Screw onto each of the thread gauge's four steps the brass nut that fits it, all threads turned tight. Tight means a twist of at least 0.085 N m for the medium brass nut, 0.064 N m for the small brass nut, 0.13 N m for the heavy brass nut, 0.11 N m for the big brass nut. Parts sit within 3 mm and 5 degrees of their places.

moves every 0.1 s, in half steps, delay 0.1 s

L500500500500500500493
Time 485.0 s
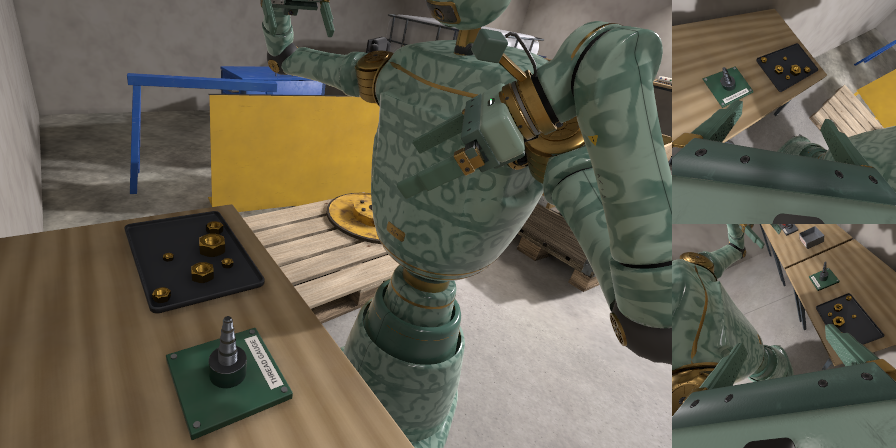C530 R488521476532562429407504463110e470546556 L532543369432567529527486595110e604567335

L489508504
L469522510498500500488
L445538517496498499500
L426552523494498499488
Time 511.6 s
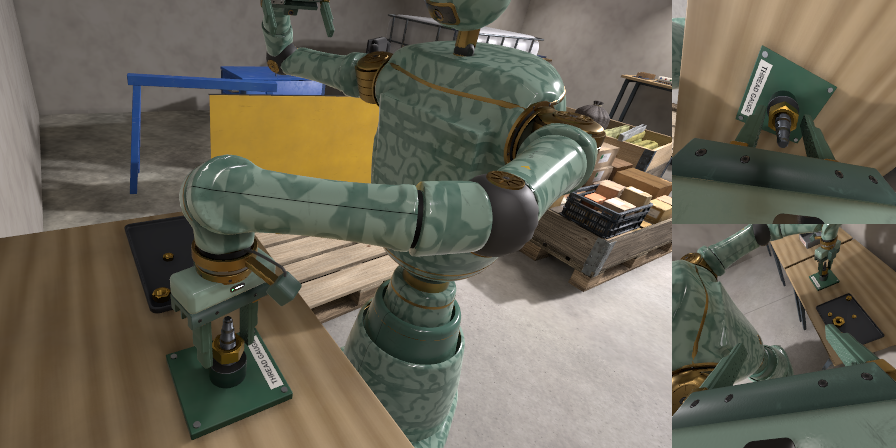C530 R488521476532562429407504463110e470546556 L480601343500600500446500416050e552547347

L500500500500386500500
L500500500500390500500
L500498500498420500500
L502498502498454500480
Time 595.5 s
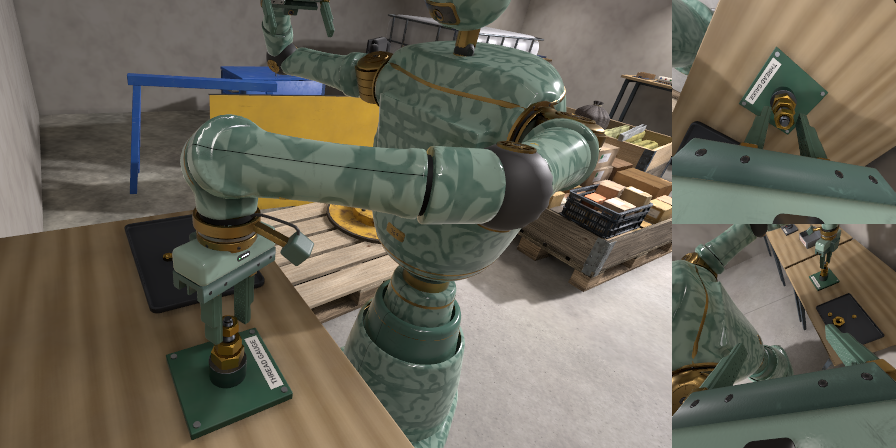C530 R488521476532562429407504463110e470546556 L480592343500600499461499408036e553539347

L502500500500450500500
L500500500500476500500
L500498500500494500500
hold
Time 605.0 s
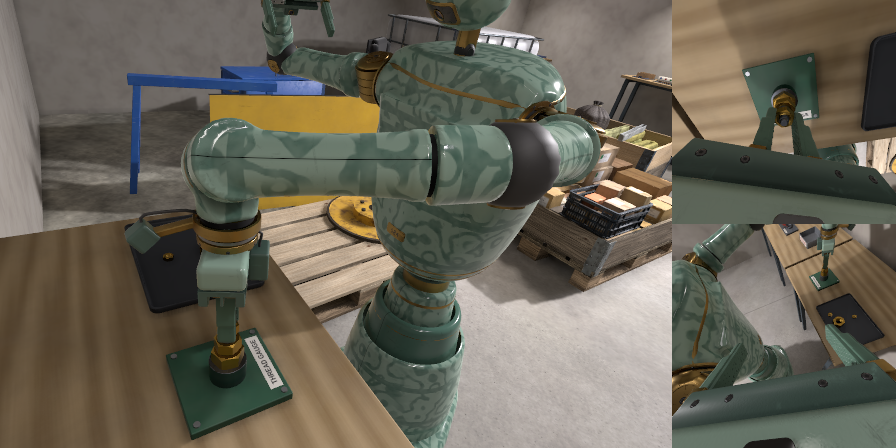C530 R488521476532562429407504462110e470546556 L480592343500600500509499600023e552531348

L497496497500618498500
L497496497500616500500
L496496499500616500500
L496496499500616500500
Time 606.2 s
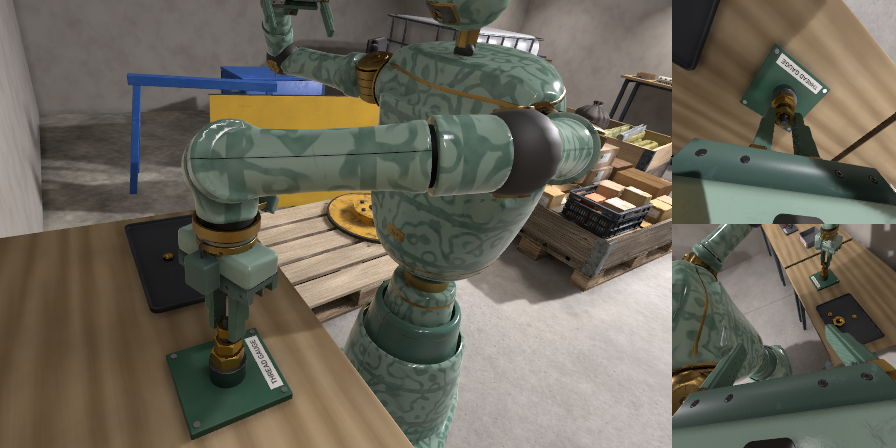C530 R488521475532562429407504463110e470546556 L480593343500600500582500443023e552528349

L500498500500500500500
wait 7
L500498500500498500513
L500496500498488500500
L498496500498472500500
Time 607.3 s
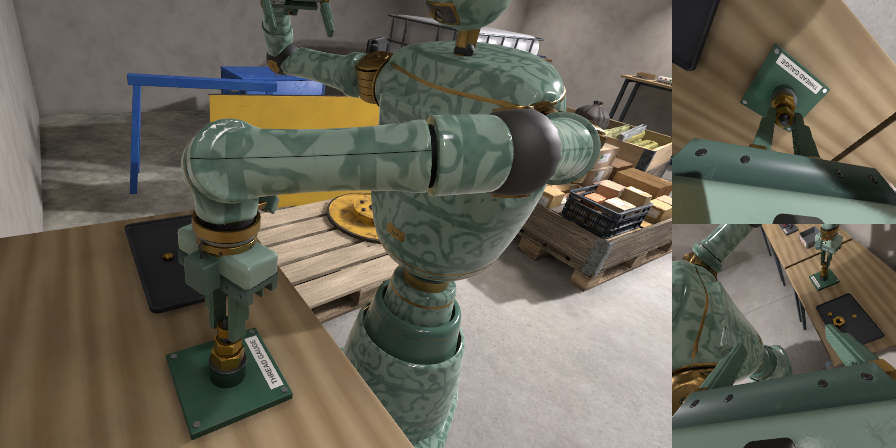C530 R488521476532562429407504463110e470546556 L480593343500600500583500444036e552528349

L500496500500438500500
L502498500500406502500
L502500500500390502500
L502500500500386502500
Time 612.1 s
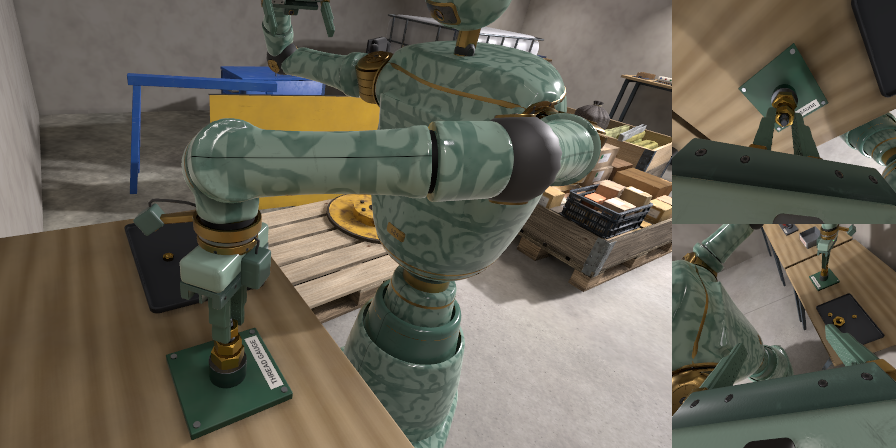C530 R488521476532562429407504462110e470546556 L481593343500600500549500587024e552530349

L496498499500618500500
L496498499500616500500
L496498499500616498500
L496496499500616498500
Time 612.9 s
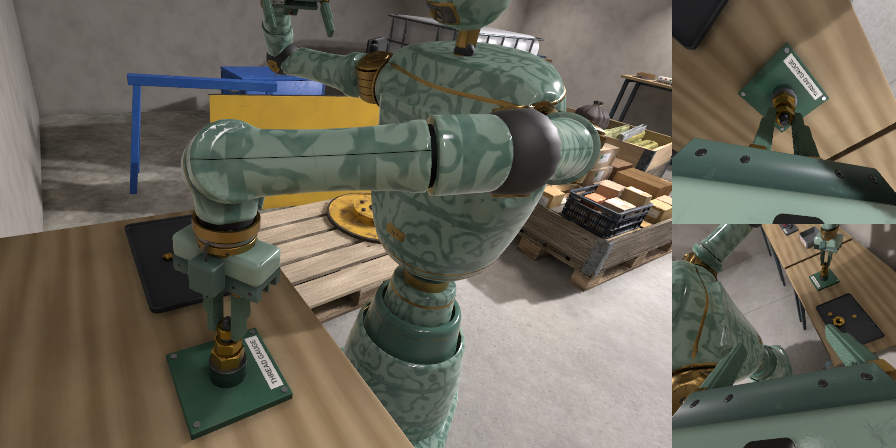C530 R488521476532562429407504463110e470546556 L480593343500600500585500447024e552528349

hold
hold
L498496500500488500513
L498496500500470500500
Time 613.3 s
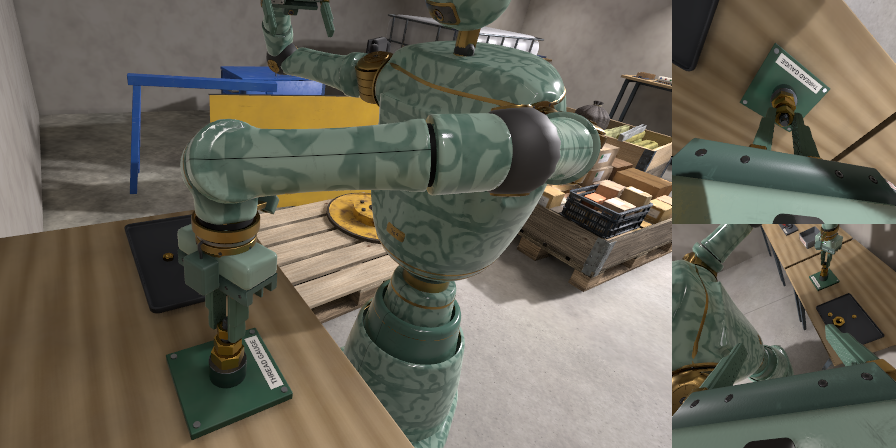C530 R488521476532562429407504463110e470546556 L480593343500600500582500443023e552528349

L500498500498438502500
L502500500498406502500
L502498500500390502500
L502498500500386502500
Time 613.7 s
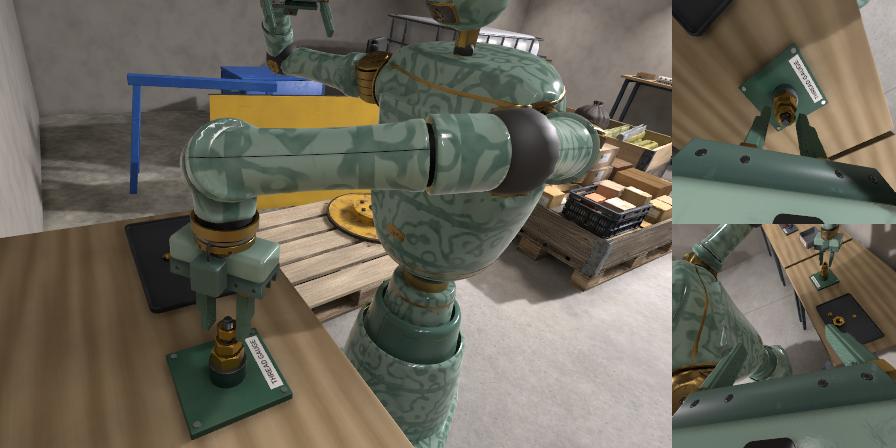C530 R488521476532562429407504463110e470546556 L480593342500600500600500492036e552529349

L502500500500386502500
L502500500500386502500
L500500500500386502500
L500498500500386502500
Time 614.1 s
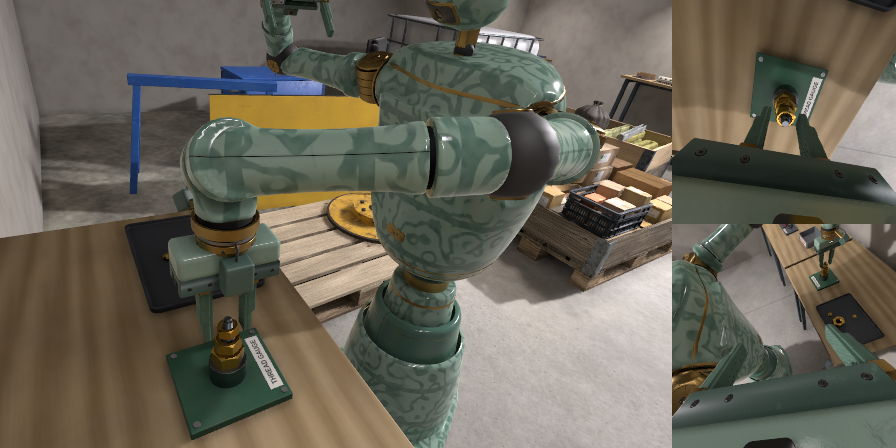C530 R488521476532562429407504463110e470546556 L480593342500600500572500569036e552529349

L502498500500386502500
L502498500500386502500
L502500500500386502500
L500500500500384502500
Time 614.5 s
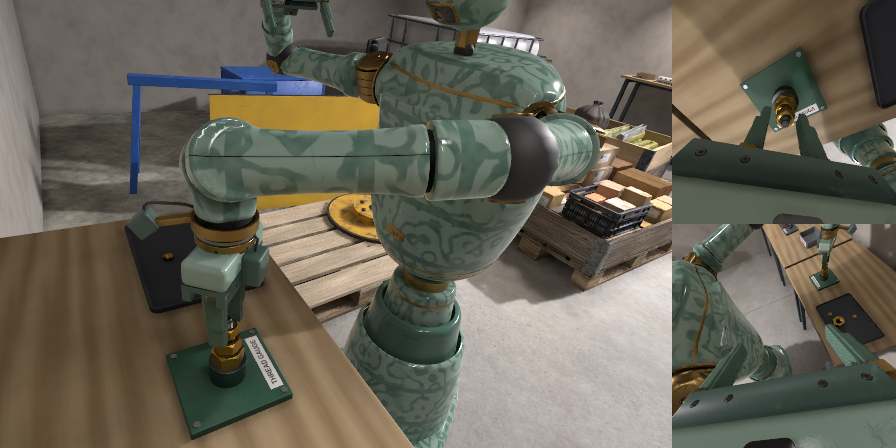C530 R488521476532562429407504463110e470546556 L480592342500600500497500600036e552530349

L500500500500386502500
L500500502500388502500
L502500502500386502500
L502498500500386500500
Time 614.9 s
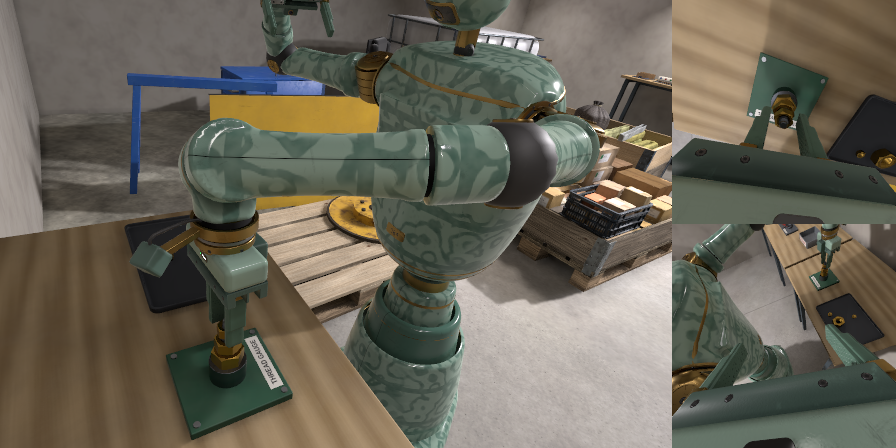C530 R488521476532562429407504463110e470546556 L480593343500600500424500565036e552532348

L502498500500384502500
L500500500500386502500
L502500500500386502500
L502498502500386502500
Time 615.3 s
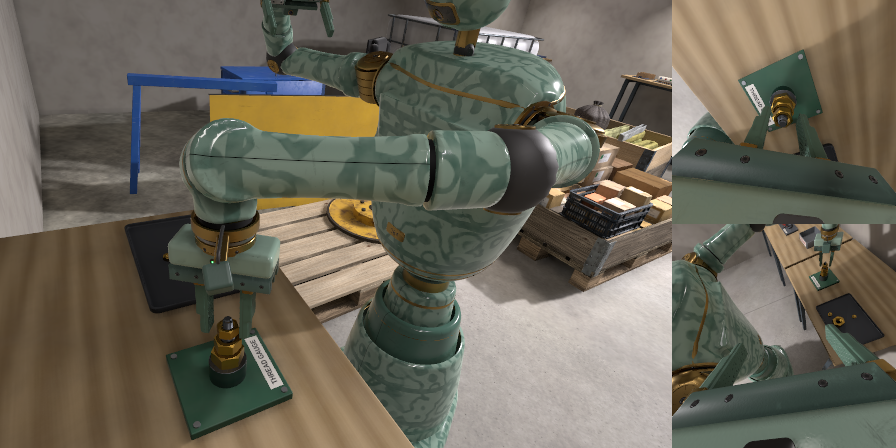C530 R488521476532562429407504463110e470546556 L480593342500600500400500497036e552533348

L502498500500384500500
L500500500500386500500
L500500500500386502500
L502500502500390502500
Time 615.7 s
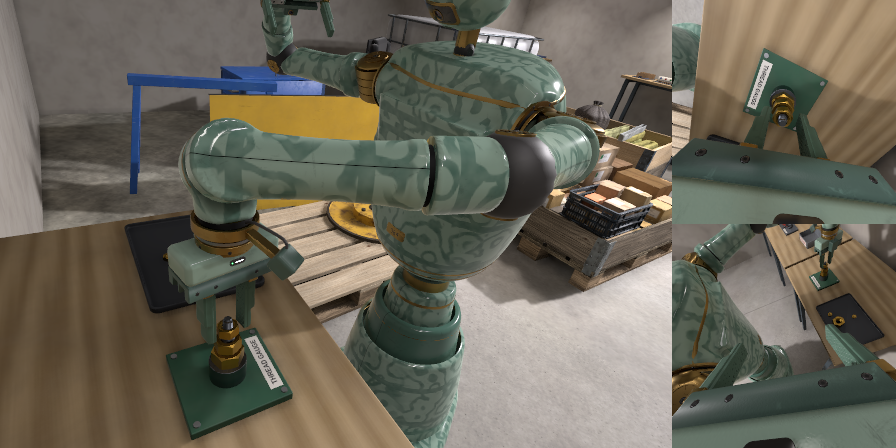C530 R488521476532562429407504463110e470546556 L480593342500600500443500418036e552535348

L502500500500420502500
L500500500500454500481
hold
L502500500500500500500
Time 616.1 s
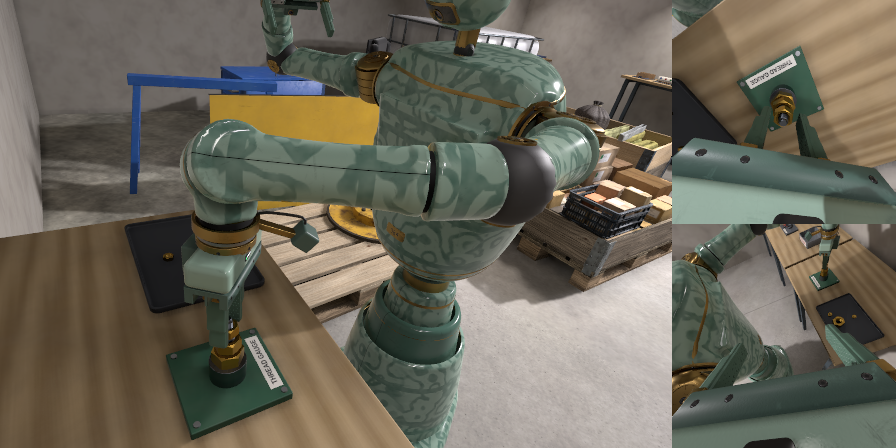C530 R488521476532562429407504463110e470546556 L480593343500600500490500400024e552536347

L500500498500524500500
L500500498500548500500
L500500498500578500492
L500500498500602500500
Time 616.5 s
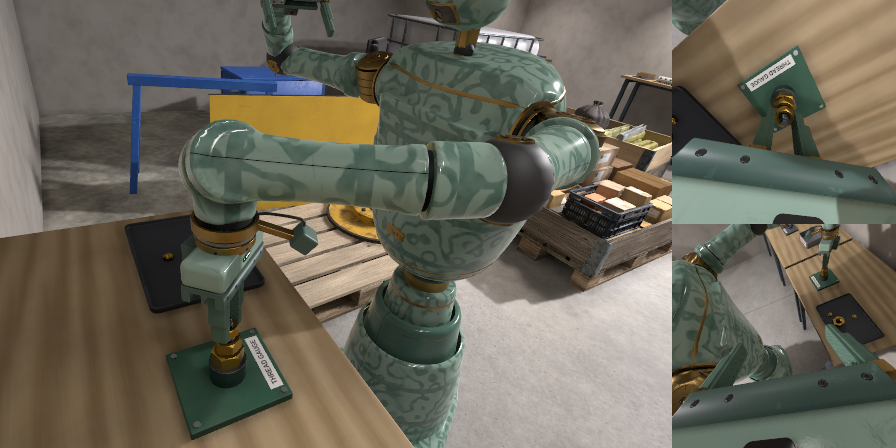C530 R488521476532562428407504463110e470546556 L480593343500600500467500406024e552535347

L500498498500614500500
L501498496500614498500
L501498496500614498500
L499498496498618500500
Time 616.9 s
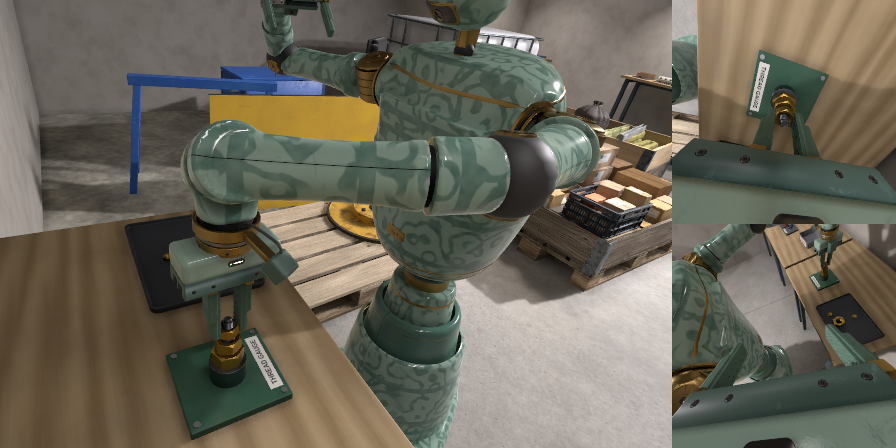C530 R488521476532562428407504463110e470546556 L480593343500600501409500458024e552534348

L499498496498618500500
L499498496498616500500
L499498496498616500500
L497498495498618498500
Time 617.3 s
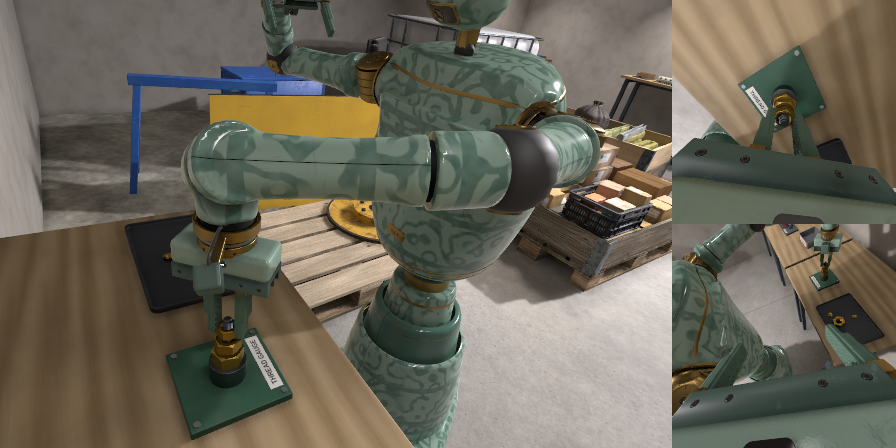C530 R488521476532562428407504462110e470546556 L480593343500600501408500540024e552532348

L497498495498616498500
L497498495498614500500
L497498495500616500500
L497498495500618500500
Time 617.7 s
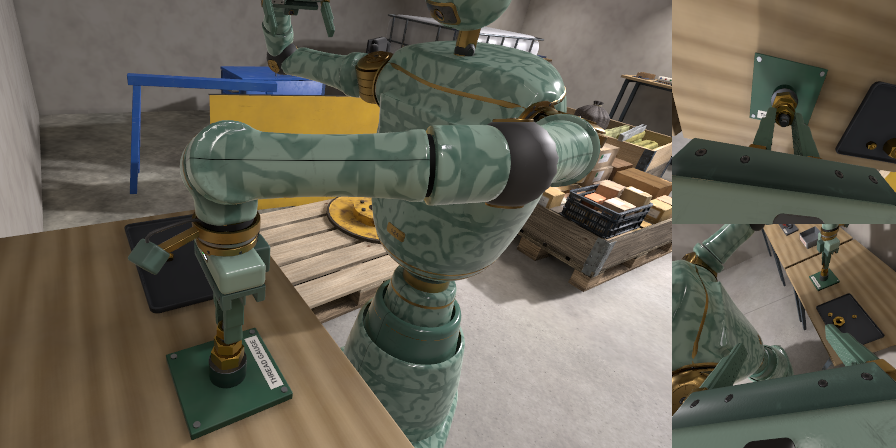C530 R488521476532562429407504462110e470546556 L481593343501600501467500594024e552531349

L497498497500618500500
L497498497500616500500
L497498497500616500500
L497496497500616500500
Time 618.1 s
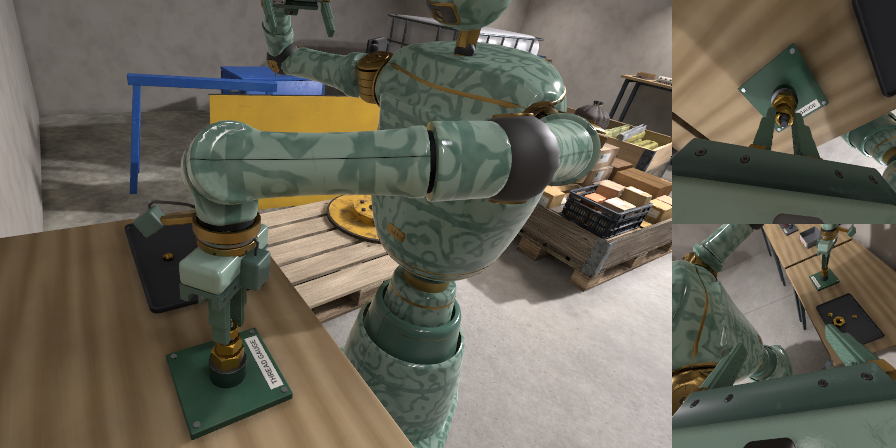C530 R488521476532562429407504462110e470546556 L481593343501600500548500588024e552530349

L496496499500618498500
L496496499500618498500
L496496499500616498500
L496496499500618498500
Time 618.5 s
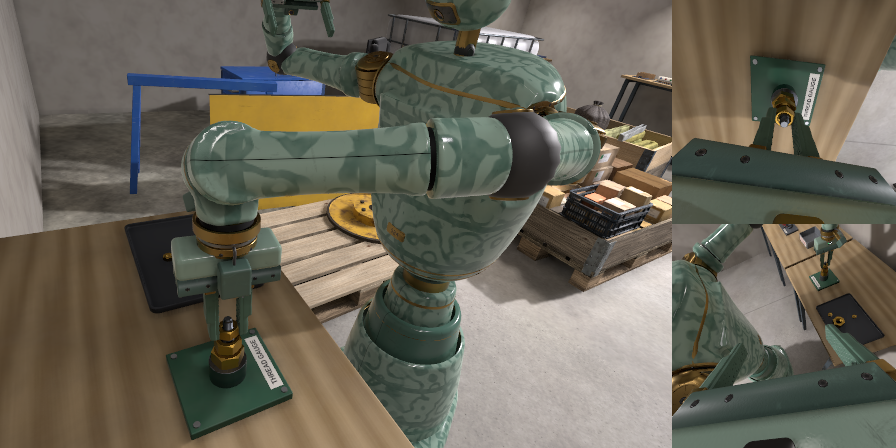C530 R488521476532562429407504463110e470546556 L480593343500600500598500522024e552529349

L498496500500616498500
L498496500500608498500
L498496500500570500500
hold
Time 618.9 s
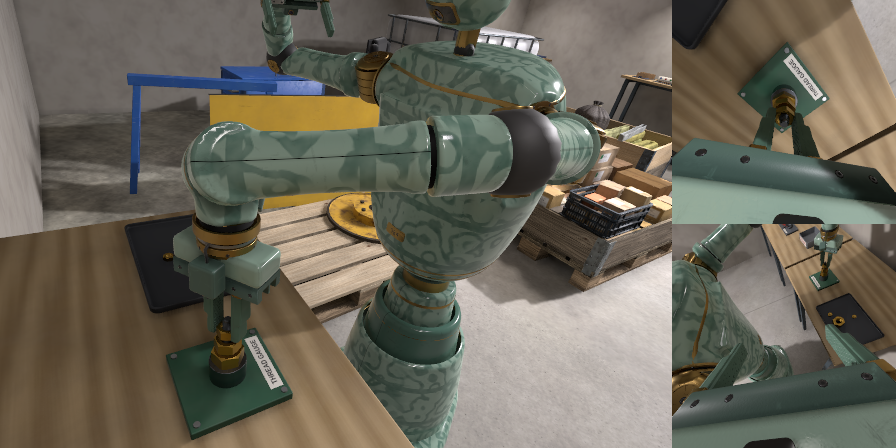C530 R488521476532562429407504463110e470546556 L480593343500600500585500447023e552528349

L498496500498506500500
hold
L500500500500500500500
hold
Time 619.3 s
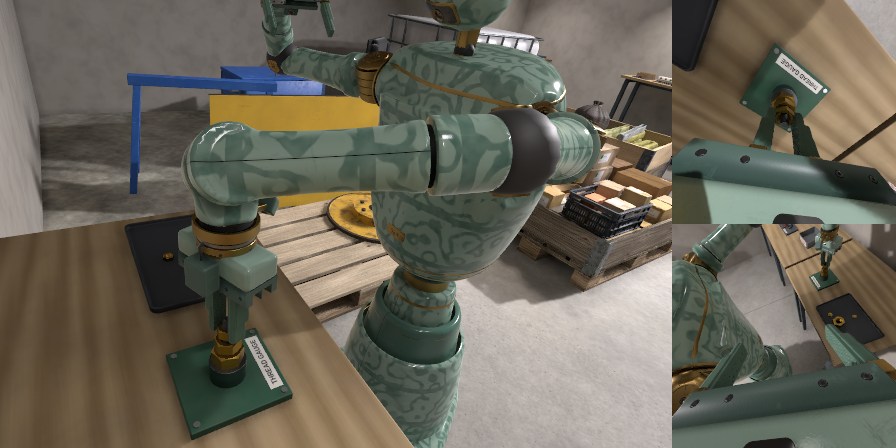C530 R488521476532562429407504463110e470546556 L480593343500600500582500443023e552528349

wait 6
L500500500500498500513
L500498500500490500500
L498496500498472500500
L500496500498438502500
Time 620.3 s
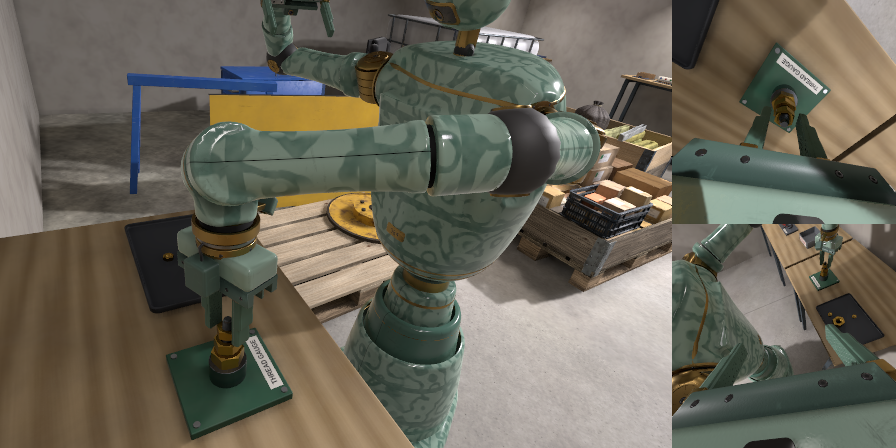C530 R488521475532562429407504463110e470546556 L480593342500600500585500448036e551528349

L500498500500406502500
L502498500500390502500
L502500500500388502500
L502500500500384502500
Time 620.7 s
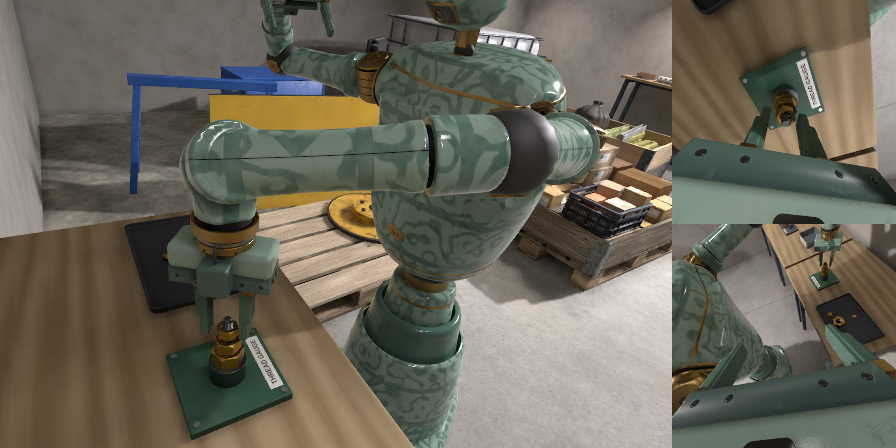C530 R488521475532562429407504463110e470546556 L480593342500600499599500513036e552529349

L502500500500384502500
L500498500500386502500
L500498500500386502500
L500498500500386502500
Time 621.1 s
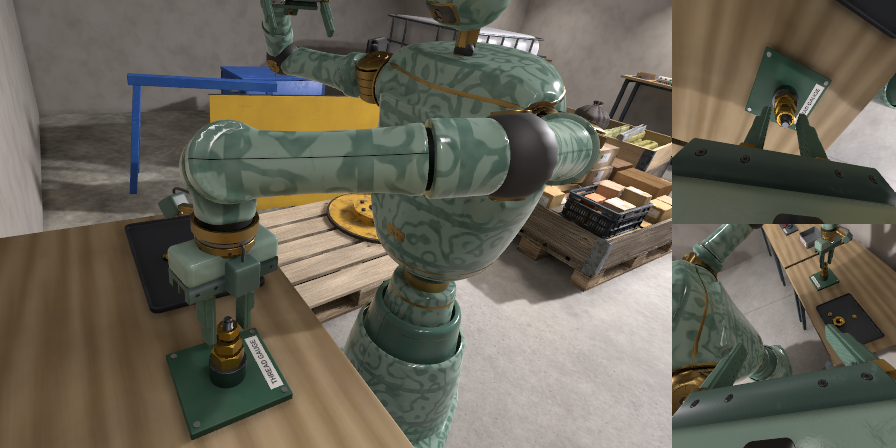C530 R488521476532562429407504463110e470546556 L480593342500600500557500582036e551530349

L502500500500386502500
L502500500500386502500
L502500502500384502500
L502498502500384502500
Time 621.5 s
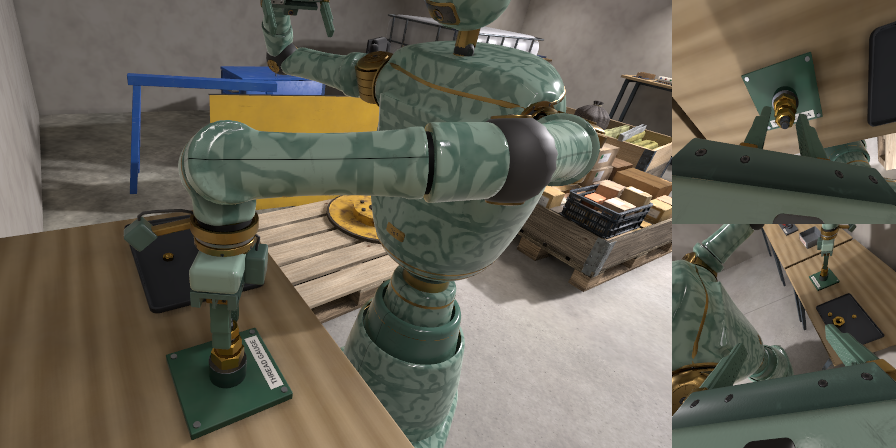C530 R488521476532562429407504463110e470546556 L480593342500600500476500597036e552531349

L502500500500388502500
L500500498500386502500
L500500500500386502500
L500498500500384500500
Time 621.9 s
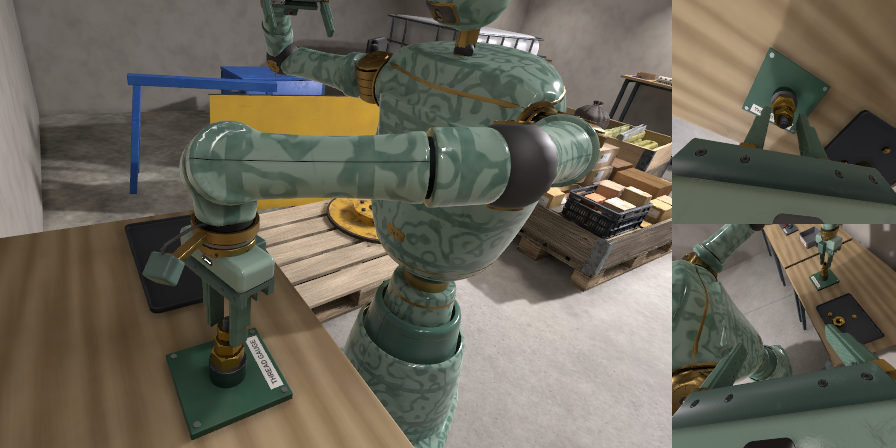C530 R488521476532562429407504463110e470546556 L480593342500600500412500548036e552532348

L502498500500384500500
L502500502500386502500
L502500502500388502500
L500498500500386502500
